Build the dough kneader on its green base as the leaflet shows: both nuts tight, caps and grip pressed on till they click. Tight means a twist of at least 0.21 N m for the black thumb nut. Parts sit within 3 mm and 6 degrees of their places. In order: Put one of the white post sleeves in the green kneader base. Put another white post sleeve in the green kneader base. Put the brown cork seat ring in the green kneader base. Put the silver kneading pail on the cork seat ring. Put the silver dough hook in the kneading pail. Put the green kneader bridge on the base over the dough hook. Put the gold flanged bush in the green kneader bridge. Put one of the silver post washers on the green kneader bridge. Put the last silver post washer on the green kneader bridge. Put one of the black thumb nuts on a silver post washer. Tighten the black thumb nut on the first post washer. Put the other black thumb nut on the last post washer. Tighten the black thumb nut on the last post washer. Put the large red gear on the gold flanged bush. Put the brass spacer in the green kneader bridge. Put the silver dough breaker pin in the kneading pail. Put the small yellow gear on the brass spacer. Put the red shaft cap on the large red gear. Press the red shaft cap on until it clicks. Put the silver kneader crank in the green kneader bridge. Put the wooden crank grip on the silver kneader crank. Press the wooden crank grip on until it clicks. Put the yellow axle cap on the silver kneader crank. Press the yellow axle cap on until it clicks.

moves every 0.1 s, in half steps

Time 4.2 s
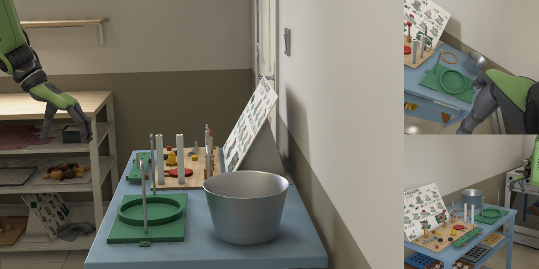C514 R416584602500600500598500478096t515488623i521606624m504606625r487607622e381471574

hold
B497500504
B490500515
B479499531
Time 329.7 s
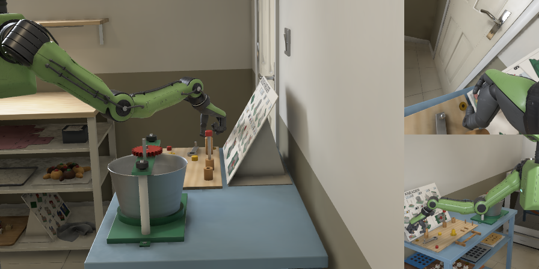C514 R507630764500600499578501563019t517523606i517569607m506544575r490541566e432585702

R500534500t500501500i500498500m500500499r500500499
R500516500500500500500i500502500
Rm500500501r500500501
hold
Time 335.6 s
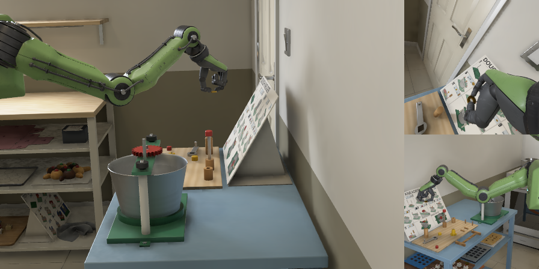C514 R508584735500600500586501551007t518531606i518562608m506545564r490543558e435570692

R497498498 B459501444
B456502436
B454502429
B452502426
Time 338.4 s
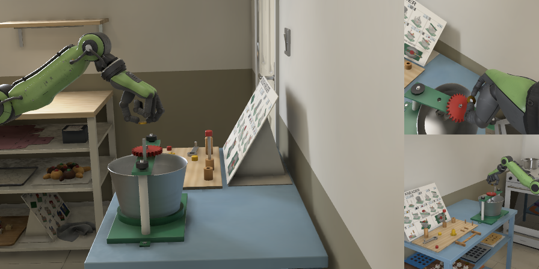C514 R463579605499600500598501481007t518531607i519562607m506545564r490543558e375565615

R510500418500520500500
R506504435498516499500
R503512462
R501518484
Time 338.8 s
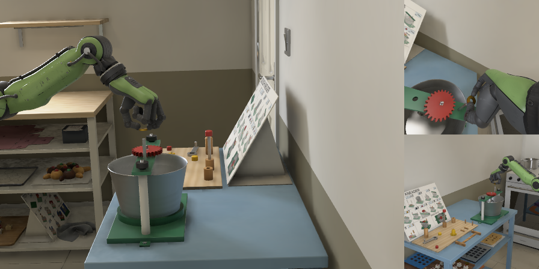C514 R464581594500600500596500473007t518531607i519562607m506545564r490543558e375562609

R500514496
R498506499
hold
hold
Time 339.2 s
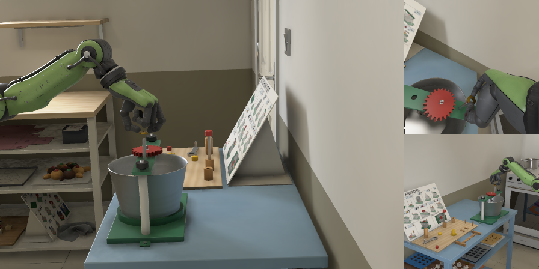C514 R464582593500600500596500473007t518531607i519562607m506545564r490543558e374563608

R500500500
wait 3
R500508500500502500500
R500514500
R498516499
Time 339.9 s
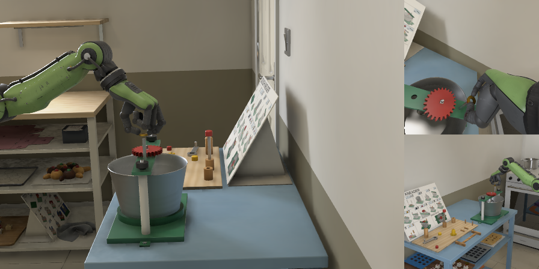C514 R464584593500600500596500472007t518531607i519562607m506545564r490543558e374564608

R500510500
R499506502500500500500
R499504502
R499504502
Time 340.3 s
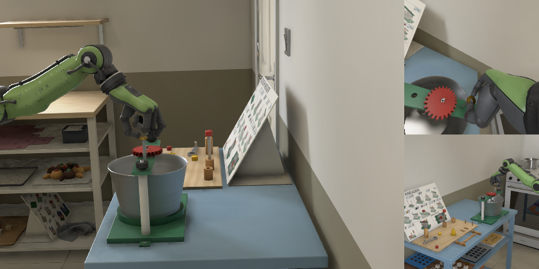C514 R464586593500600500596500472007t518531607i519562607m506545564r490543558e374565608

hold
R501502503
hold
hold
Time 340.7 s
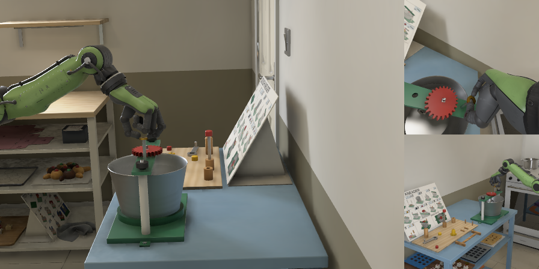C514 R464586594500600500596500472007t518531607i519562607m506545564r490543558e374565609

R502500501
R502502501
R500502500
R500504500
R500504500
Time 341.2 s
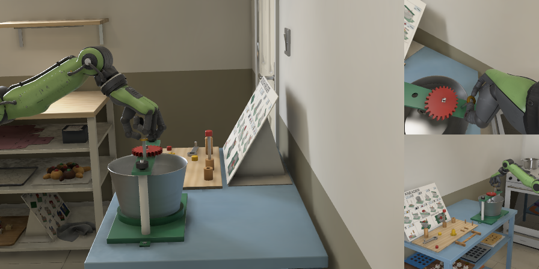C514 R464587594500600500596500472007t518531607i519562607m506545564r490543558e374565609

R500504500
hold
hold
hold
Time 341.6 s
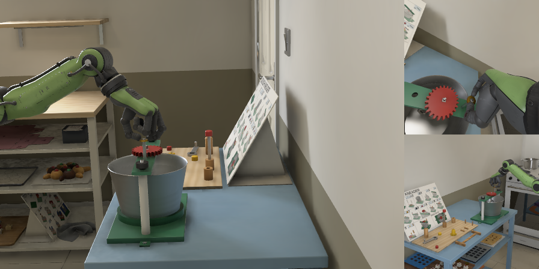C514 R464587594500600500596500472007t518531607i519562607m506545564r490543558e373565609

R499504502t499503498i500496499
R499510502
R499518502
R500524500
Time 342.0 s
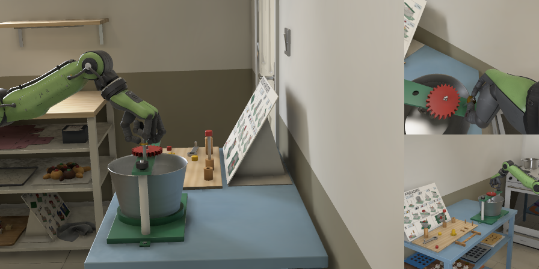C514 R464590594500600500596500472007t517531607i518562608m506545564r490543558e373567609

R500530500
R500532500
R500530500
R500526500
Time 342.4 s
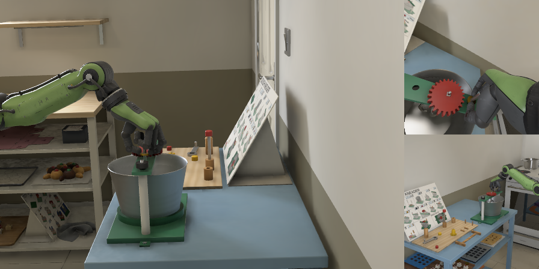C514 R464596594500600500596500472007t517531607i518562608m506545564r490543558e372569609

R500522500
R499518502
R499510502
hold
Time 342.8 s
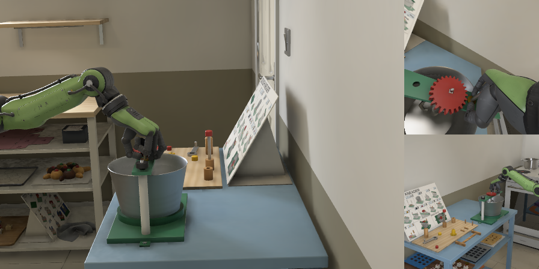C514 R464599594500600500596500472007t517531607i518562608m506545564r490543558e371571609

R500500500
Rt500501498i500497498m500500501
Rt500501499i500497499r500500501
Ri500499500r500500501
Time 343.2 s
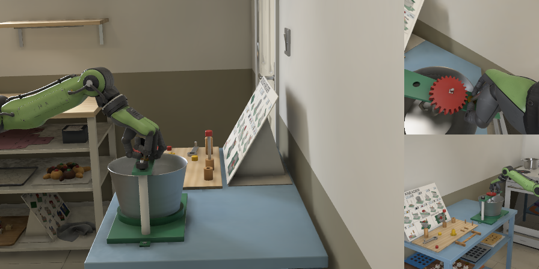C514 R464599594500600500596500472007t517531606i518562608m506545565r490543558e371571609

Rt500499500i500501500m500500499r500500499
Rt500498500i500502500r500500499
Rt500496501i500504500
Rt500495500i500505500
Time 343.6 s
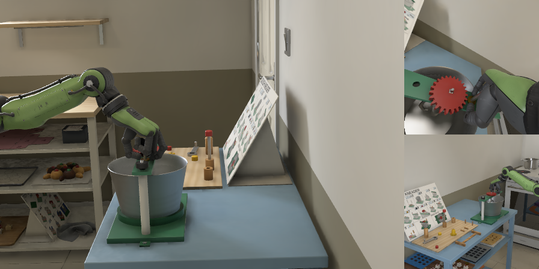C514 R464599594500600500596500472012t517528607i518565608m506545564r490543557e371571609

Ri500505500m500500502r500499504
Rm500497506r500498506
Ri499501500m500499510r500498506
Rm500500507r500499505
